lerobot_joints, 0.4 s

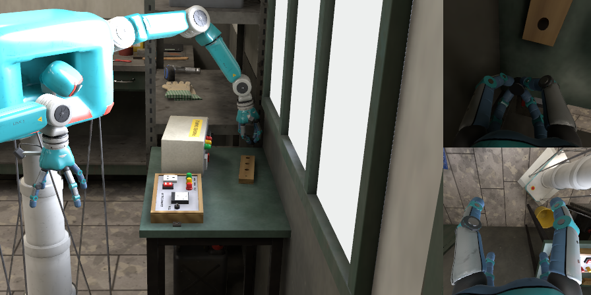R joints 59 45 -68 126 70 -93 -1, 320 -152 178, 0 0 -100, 0 100 0, 126, tips 0 -73 123, 72 0 123, 0 72 123, -72 0 123. L joints 20 97 -85 72 -48 22 -127, 209 766 55, 15 16 -98, 8 -99 -15, 19, tips 0 16 122, 16 0 121, 0 -17 122, -16 0 121. Torso joints 617. Base. Camera 1472 -914 815, -60 72 -35, 76 65 3
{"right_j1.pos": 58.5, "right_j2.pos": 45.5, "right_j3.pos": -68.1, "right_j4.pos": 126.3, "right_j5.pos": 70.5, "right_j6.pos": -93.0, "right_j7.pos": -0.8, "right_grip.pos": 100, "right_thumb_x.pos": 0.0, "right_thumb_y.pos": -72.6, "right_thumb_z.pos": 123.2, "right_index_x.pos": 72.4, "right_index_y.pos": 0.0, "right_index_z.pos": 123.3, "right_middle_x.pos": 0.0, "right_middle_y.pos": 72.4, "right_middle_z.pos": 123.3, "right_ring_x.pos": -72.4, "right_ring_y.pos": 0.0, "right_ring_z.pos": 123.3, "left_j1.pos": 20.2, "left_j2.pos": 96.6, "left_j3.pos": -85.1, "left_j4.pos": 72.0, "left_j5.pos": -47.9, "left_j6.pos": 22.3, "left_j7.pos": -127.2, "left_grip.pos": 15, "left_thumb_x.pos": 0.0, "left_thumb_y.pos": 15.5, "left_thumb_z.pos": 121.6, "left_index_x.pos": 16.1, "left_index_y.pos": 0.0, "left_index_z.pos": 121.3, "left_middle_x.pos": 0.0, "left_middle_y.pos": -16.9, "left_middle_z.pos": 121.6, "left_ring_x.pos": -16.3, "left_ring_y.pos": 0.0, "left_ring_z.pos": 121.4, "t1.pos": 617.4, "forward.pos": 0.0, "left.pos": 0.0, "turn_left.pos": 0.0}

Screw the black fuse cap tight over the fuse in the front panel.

{"right_j1.pos": 58.5, "right_j2.pos": 45.5, "right_j3.pos": -68.1, "right_j4.pos": 126.3, "right_j5.pos": 70.5, "right_j6.pos": -92.9, "right_j7.pos": -0.8, "right_grip.pos": 100, "right_thumb_x.pos": 0.0, "right_thumb_y.pos": -72.5, "right_thumb_z.pos": 123.2, "right_index_x.pos": 72.3, "right_index_y.pos": 0.0, "right_index_z.pos": 123.3, "right_middle_x.pos": 0.0, "right_middle_y.pos": 72.3, "right_middle_z.pos": 123.3, "right_ring_x.pos": -72.3, "right_ring_y.pos": 0.0, "right_ring_z.pos": 123.3, "left_j1.pos": 34.5, "left_j2.pos": 105.7, "left_j3.pos": -92.7, "left_j4.pos": 93.8, "left_j5.pos": -77.5, "left_j6.pos": 25.7, "left_j7.pos": -70.1, "left_grip.pos": 3, "left_thumb_x.pos": 0.0, "left_thumb_y.pos": -3.7, "left_thumb_z.pos": 110.4, "left_index_x.pos": -11.0, "left_index_y.pos": 0.0, "left_index_z.pos": 104.0, "left_middle_x.pos": 0.0, "left_middle_y.pos": 12.2, "left_middle_z.pos": 102.5, "left_ring_x.pos": 11.8, "left_ring_y.pos": 0.0, "left_ring_z.pos": 103.2, "t1.pos": 617.4, "forward.pos": 0.1, "left.pos": 0.0, "turn_left.pos": 0.0}
